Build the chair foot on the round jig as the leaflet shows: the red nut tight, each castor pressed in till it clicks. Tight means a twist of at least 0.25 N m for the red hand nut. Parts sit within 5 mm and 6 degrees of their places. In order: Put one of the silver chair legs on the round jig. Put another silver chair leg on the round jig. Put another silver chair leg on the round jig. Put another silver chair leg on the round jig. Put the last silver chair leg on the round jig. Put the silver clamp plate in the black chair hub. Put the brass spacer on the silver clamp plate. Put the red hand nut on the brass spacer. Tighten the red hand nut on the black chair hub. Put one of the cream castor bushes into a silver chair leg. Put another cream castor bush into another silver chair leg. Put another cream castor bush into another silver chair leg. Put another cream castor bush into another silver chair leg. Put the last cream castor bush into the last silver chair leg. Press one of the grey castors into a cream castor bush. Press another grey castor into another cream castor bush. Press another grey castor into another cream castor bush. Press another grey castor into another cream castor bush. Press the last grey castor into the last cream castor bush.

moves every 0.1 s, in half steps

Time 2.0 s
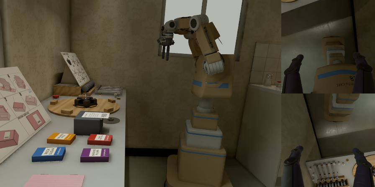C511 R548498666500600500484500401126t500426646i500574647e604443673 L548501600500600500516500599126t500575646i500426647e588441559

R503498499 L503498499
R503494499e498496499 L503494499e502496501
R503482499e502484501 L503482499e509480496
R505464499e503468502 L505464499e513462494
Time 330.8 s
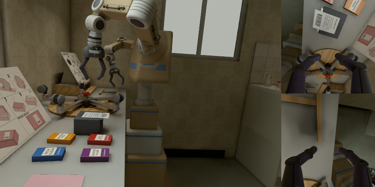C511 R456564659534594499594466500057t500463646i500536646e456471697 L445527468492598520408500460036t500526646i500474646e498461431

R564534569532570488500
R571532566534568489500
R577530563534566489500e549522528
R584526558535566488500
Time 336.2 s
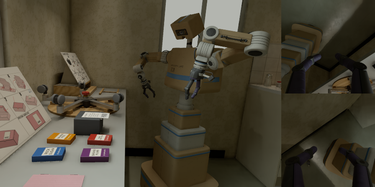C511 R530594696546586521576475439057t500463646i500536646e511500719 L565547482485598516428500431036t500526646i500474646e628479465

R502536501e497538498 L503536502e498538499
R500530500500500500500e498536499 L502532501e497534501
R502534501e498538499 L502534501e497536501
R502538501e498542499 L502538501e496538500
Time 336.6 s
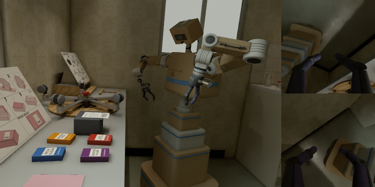C511 R530602696546586521575475439057t500463646i500536646e511508719 L565555482485598516428500431036t500526646i500474646e628487465

R502538501e497538498 L502536501e497538498
R502532501e497534498 L502532501e498534499
R502532501e498534499 L503532499e497532501
R502534501e497536498 L503536499e497534501
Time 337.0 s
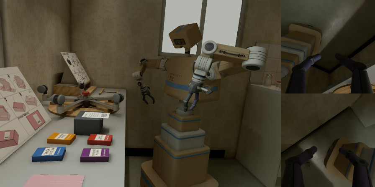C511 R530610696546586521575475439057t500463646i500536646e511516719 L565562482485598516428500431036t500526646i500474646e628495464

R502534501e497536498 L502536501e496536500
R500534500e497536498 L502534501e496536500
R502536501e498538499 L502534501e496536500
R503532499e498536499 L502532501e497534501
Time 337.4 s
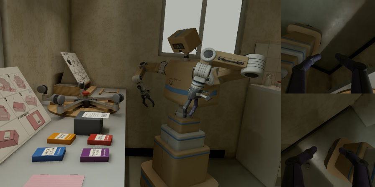C511 R530617696546586521575475439057t500463646i500536646e510524719 L565570482485598516428500431036t500526646i500474646e628503464

R503536499e497538498 L502536501e496536500
R502534501e497538498 L502536501501500498500e494536499
R502536501e497538498 L502540501e492538498
R500534500e498538499 L502540501501500498500e492536498
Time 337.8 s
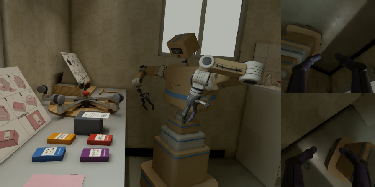C511 R530625696546586521575475439057t500463646i500536646e510532720 L565579482486598516428501431036t500526646i500474646e627511464

R502532501e497534498 L502538501501500498500e492534498
R502532501e497532498 L500536500501500498500e489532498
R500530500e497532501 L500536500502500497500e489532498
R500524500e506540506 L502530501e491534499
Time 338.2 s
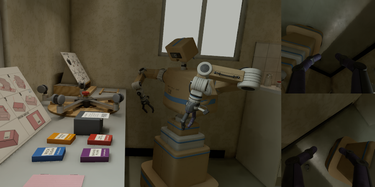C511 R530632695546586521576475439057t500463646i500536646e510539720 L565587482489598517428504431036t500526646i500474646e626518463

R500514500e504530505 L502516501e496524500
L502504501
hold
hold
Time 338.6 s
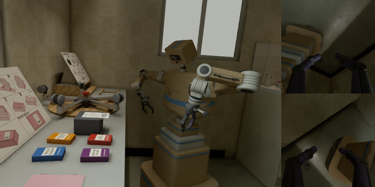C511 R530633695546586521575475439057t500463646i500536646e511543721 L565588482488598517428504431036t500526646i500474646e625522463

hold
hold
R502500501 L503500499
R502506501e497506498 L502506501e496504500
R502514501e497516498 L502516501e494514499
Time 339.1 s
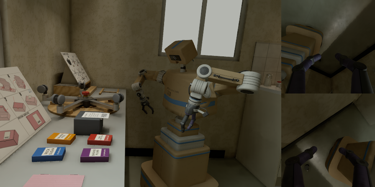C511 R530635696546586521575475439057t500463646i500536646e511543720 L564590482488598517428504431036t500526646i500474646e625522463

R503526502501500498500e493526496 L500530500501500498500e489526498
R505536503e491536495 L500542500502500497500e488536497
R506544501502500497500e488542493 L500552500500500496500e486542496
R508550502503500495500e483546490 L502560501500500496500e485548494
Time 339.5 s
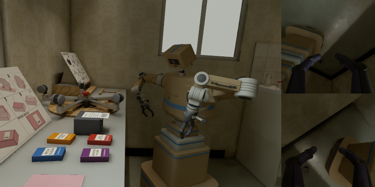C511 R531643696548585522575474439057t500463646i500536646e509550720 L564600482491598518428506431036t500526646i500474646e623529462

R507548504e484544491 L502558501503500495500e487546495
R507542504500500496500e491542495 L500552500e489542496
R506536501500500496500e493540496 L502544501502500497500e489538496
R508534502502500497500e491538495 L502542501502500497500e489538496
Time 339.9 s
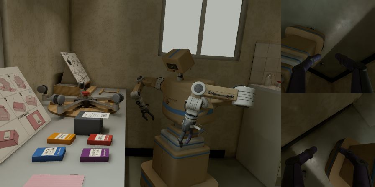C511 R532652696551583523574472439057t500463646i500536646e507559718 L564611482494598520428510431036t500526646i500474646e621539461

R505534503502500497500e491538495 L502542501502500497500e488538497
R507540504502500497500e491542495 L502548501500500496500e486542496
R510544503503500495500e488546493 L502554501501500494500e484544495
R510544503503500495500e488548493 L501556498503500495500e484546495
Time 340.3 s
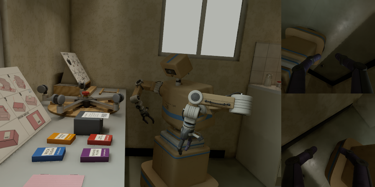C511 R534661697553581525573471438057t500463646i500536646e505568717 L564622482498598521429513431036t500526646i500474646e619548460

R510544503503500495500e490550494 L503558499503500495500e485550494
R507540504500500496500e491544495 L502550501502500497500e486546496
R509538505501500494500e491542495 L502548501502500497500e484540495
R507532504e491538495 L502542501502500497500e486534496
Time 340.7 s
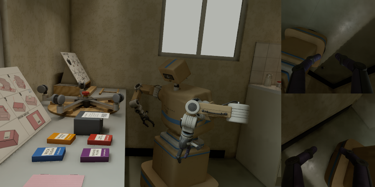C511 R535670698557578526572468438057t500463646i500536646e503578717 L565633482501597523429517431036t500526646i500474646e616558459

R508528502502500497500e491536495 L503538502503500495500e486534496
R506532501502500497500e490538494 L502542501501500494500e484538495
R510536503503500495500e490546494 L502550501501500494500e482544495
R510542506503500495500e486548492 L502558501503500495500e483548493
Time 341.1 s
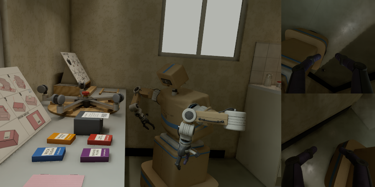C511 R537677698559576527571467437057t500463646i500536646e502587716 L565643482505597524430521432036t500526646i500474646e613566458

R510538506503500495500e488546493 L503552502503500495500e485544494
R509534505503500495500e490542494 L503546502503500495500e487540495
R510536503501500494500e490544494 L504548500503500495500e484542495
R510536503501500494500e488544493 L504550500503500495500e482544495
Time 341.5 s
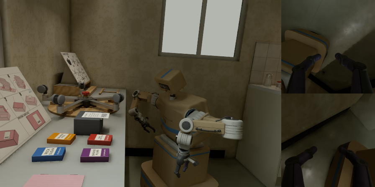C511 R539686699563573529569465437057t500463646i500536646e500596715 L565655482509596527431526432036t500526646i500474646e611576457

R508530502503500495500e490538494 L503542502501500494500e484538495
R507526504503500495500e496542500 L503538502e486540496
R505522503e504540505 L502530501502500497500e490538497
R505512503501500498500e501524503 L502518501e492524498
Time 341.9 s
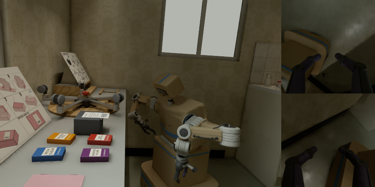C511 R540691700565570530568464436057t500463646i500536646e500605715 L566662483512595528432529432036t500526646i500474646e609585456

R503504502
hold
hold
hold
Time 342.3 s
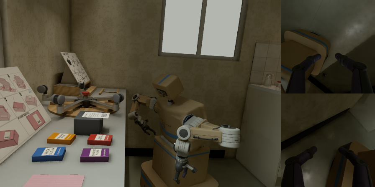C511 R540691700565570530568464436057t500463646i500536646e499606715 L566663483512595528432529432036t500526646i500474646e609586456

R484522484509522512500t500498500i500503500
R467546465518544524500t500493500i500508500e489508491
R456562456522556531500t500493500e488520489
R453566450521562533500e490520490
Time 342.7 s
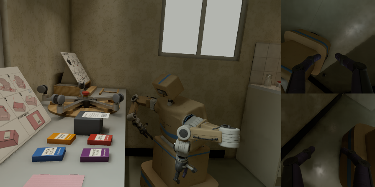C511 R533702693560577520549484414070t500457646i500543646e497608714 L566663483512595528432529432036t500526646i500474646e609586456

R447570444519566532500e486520488
R447568444516566528500e492524491
R446568441515570527500e493524492
R446566441513572526500e489522487
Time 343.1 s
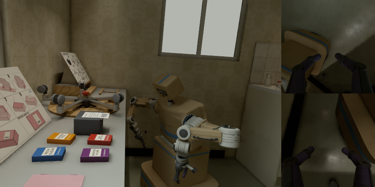C511 R522717680550587503503502400072t500456646i500544646e494613711 L566663483512595528432529432036t500526646i500474646e609586456

R446564441509572524500
R446562441509572521500
R447558444506574517500
R449554448503574515500
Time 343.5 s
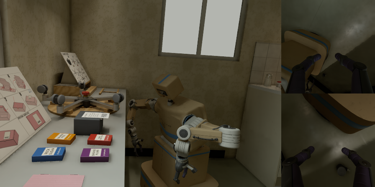C511 R510730667535593486452505412072t500456646i500544646e492619707 L566663483512595528432529432036t500526646i500474646e609586456

R452552452502574513500
R451550456501576510500
R452546463499576509500
R451544469499576509500e504530489
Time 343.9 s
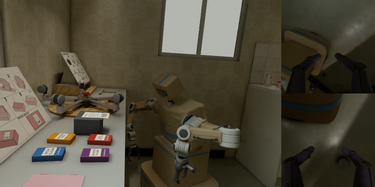C511 R499742658518595473413503451072t500456646i500544646e492626705 L566663483512595528432529432036t500526646i500474646e609586456

R453542478498576508500e506530490
R457538487496574507500e511530493
R458534497495574504500
R459534507494576503500
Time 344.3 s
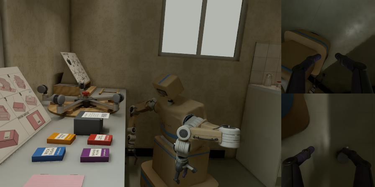C511 R489750655499594466400500504072t500456646i500544646e494632703 L566663483512595528432529432036t500526646i500474646e609586456

R463530516494574503500
R466528527494574503500
R469526538493574505500
R473524547493574505500e527526502
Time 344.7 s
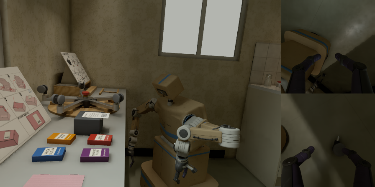C511 R482757661479592468416500555072t500456646i500544646e500638703 L566663483512595528432529432036t500526646i500474646e609586456

R476520553494566506500e524522502
R484514548494554506500e525520505
R491506532498534503500e520512505
R497500512e509504501
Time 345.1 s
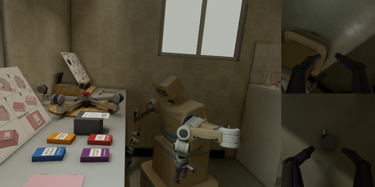C511 R478759670467591474439500579072t500456646i500544646e504642704 L566663483512595528432529432036t500526646i500474646e609586456

Re501502498
hold
R500502500499498502500i500499500
R496520500499490502500t500509499i500487499
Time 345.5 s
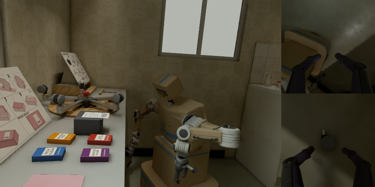C511 R478760670467591473438500578071t500456646i500543646e505642704 L566663483512595528432529432036t500526646i500474646e609586456

R492542498500482500500t500504500i500496500e510538471
R489550491500484500500t500513499i500482498e515550462
R485552489500490500500t500498501i500503501e518552457
R485546487t500497500i500505501e517550454
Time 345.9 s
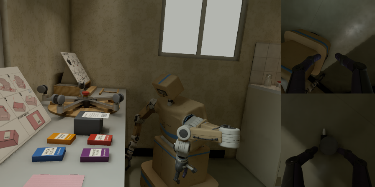C511 R475771668470590470430501572054t500463646i500534646e508652697 L566663483513595528432529432036t500526646i500474646e609586456

R488540489e515544453
R492524493e509528468
Re504510486
hold
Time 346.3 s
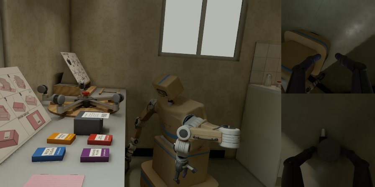C511 R474776667470591470430500572063t500460646i500540647e510658691 L566663483512595528432529432036t500526646i500474646e609586456

Rt500506500i500494500
Rt500512500i500488500
Rt500512500i500488500
Rt500512500i500488500
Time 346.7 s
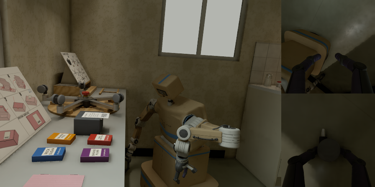C511 R474776667470591470430500572041t500471646i500529647e510658691 L566663483512595528432529432036t500526646i500474646e609586456

Rt500504499i500493498
Rt500515495i500477492
Rt500526489i500462482
Rt500534484i500454473
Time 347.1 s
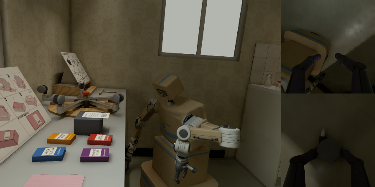C511 R474776667470591470430500572032t500476645i500525646e510657691 L566663483512595528432529432036t500526646i500474646e609586456

Rt500530486i500456476
Rt500524490i500463482
Rt500517494i500471488
Rt500513496i500477492
Ri500476492
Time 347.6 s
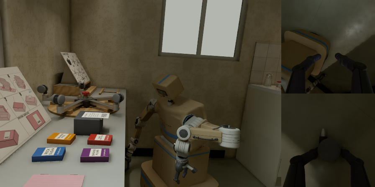C511 R474776667470591471430500572032t500476645i500525646e510657691 L566663483512595528432529432036t500526646i500474646e609586456

R501492498t500514496
R503464499
R503438502502496501500e491448560
R522454506505472499500t500516494i500476491
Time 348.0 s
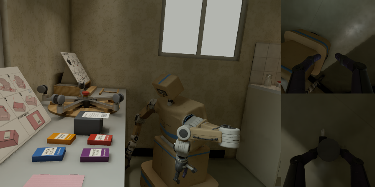C511 R475768667470591471429499570032t500476645i500524646e509651698 L566663483512595528432529432036t500526646i500474646e609586456

R545486510509446496500t500519493i500472489
R558500512509432496500t500522492i500469487
R561500514508432498500t500524491i500465484
R563498515505432499500t500526489i500462481
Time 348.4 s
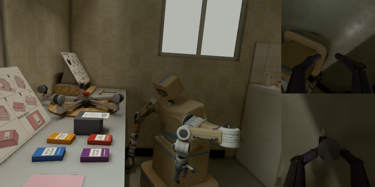C511 R488768669487594467404497529032t500476645i500525646e507647701 L566663483513595528432529432036t500526646i500474646e609586456

R562496517502430497500t500528487i500459478
R562490517498430496500t500527488i500460479
R561486519494432499500t500526489i500460480
R561482519490432501500e486488501
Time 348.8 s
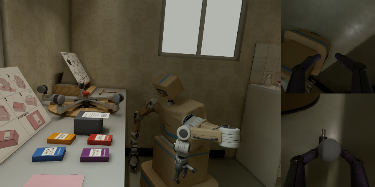C511 R501767673506593463402498479031t500477645i500525646e505645702 L566663483512595528432529432036t500526646i500474646e609586456

R561480519487430499500
R561476519484430500500
R561474519480432502500t500525489i500461481
R556468518476436502500
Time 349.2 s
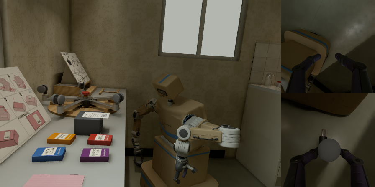C511 R514762677524588459424490435032t500477645i500525646e503642702 L566663483512595528432529432036t500526646i500474646e609586456

R556464518473436503500
R553464516469438505500
R551462515466440506500
R547456515462442506500
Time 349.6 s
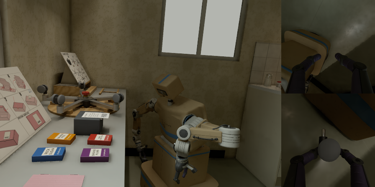C511 R526754680540580454460470413031t500477645i500525646e502639704 L566663483512595528432529432036t500526646i500474646e609586456

R546452513458444508500
R544450512456446509500
R541448510455450511500e500488512
R536444509451452513500e504484514
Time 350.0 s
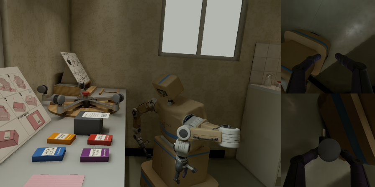C511 R535743683553567448496441419031t500477645i500525646e501636705 L566663483513595528432529432036t500526646i500474646e609586456

R535442507447454516500e504484514
R530440504447458516500e501484510
R529438503444462516500e499484509
R523434500442466520500e499482509
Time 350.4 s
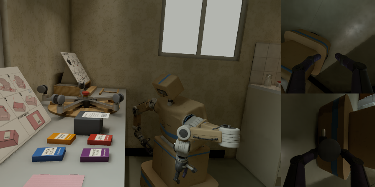C511 R542730683561553442525417451031t500477645i500525646e501632708 L566663483513595528432529432036t500526646i500474646e609586456

R520432498440468523500e498480511
R516430496439472525500e500478512
R515428495438476527500e500478512
R508426493439480530500e502474513
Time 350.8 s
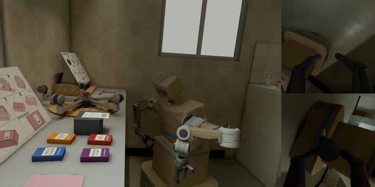C511 R545715682565539434548412495032t500477645i500525646e502627711 L566663483513595528432529432036t500526646i500474646e609586456

R505428491441484531500e501476510
R501432491445488531500e503476511
R498442492455492527500e502482508
R499464495472496516500
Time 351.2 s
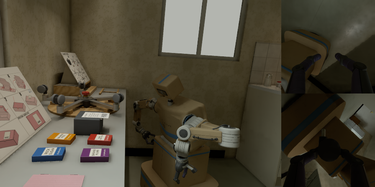C511 R544702680563527427564428529032t500477645i500525646e503621714 L566663483513595528432529432036t500526646i500474646e609586456

hold
hold
R500498500498500499500
hold
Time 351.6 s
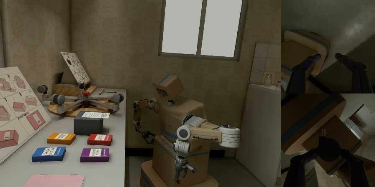C511 R544702680563526427564429530032t500477645i500525646e503621714 L566663483513595528432529432036t500526646i500474646e609586456

hold
hold
R500494500 L503492499
R500484500e503488502 L503482499e497484501
R500474500e506476501 L500472500e496470502
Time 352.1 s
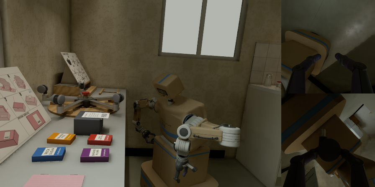C511 R544700680563526427564430530032t500477645i500525646e503620714 L566660483512595528432529432036t500526646i500474646e609585456

R500464500e506466501 L500464500499500502500e496458502
R500456500499498502500e508460502 L502456501e498456503
R500446500e509452505 L502446501e500452504
R500448500e509452505 L502446501e498454503
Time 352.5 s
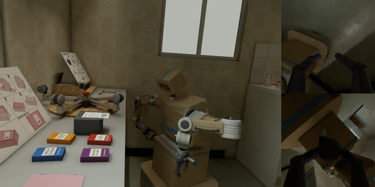C511 R544690680563526427565430531032t500477645i500525646e505611715 L566651483512595527432528432036t500526646i500474646e609576457

R500456500e508460502 L501454498e498456503
R500458500e506462501 L501458498e496456502
R501458498e506462501 L502460501e496458502
R501456498e506460501 L502456501e498458503
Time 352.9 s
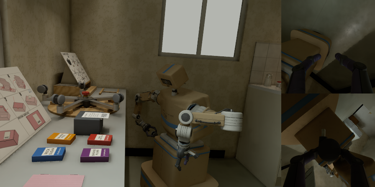C511 R544682680563526427565430531032t500477645i500525646e506603716 L566642483512595528432528432036t500526646i500474646e609567457

R502462501e504466500 L503462499e498462503
R502464501e506466501 L501462498e498462503
R500464500e504468500 L502464501e496464502
R500466500e505468499 L502466501e497466501
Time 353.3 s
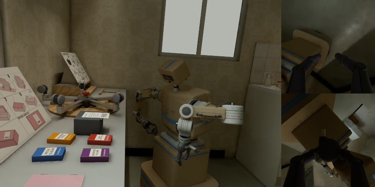C511 R544674680563526427565430531032t500477645i500525646e507595716 L566634483512595528432528432036t500526646i500474646e609559458

R502460501e506462501 L502462501e496460502
R503462499e506464501 L500462500e496462502
R501464498e504466500 L502464501e497464501
R500464500e505468499 L503464499e499464502
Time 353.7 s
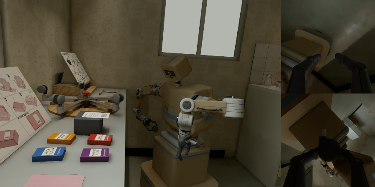C511 R544667680563526427564430531032t500477645i500525646e508588717 L566627483512595528432528432036t500526646i500474646e609551458

R502462501e504466500 L503462499e498462503
R502464501e504466500 L500464500e496464502
R502464501e504466500 L502464501e496464502
R502464501e504466500 L503464499e496464502
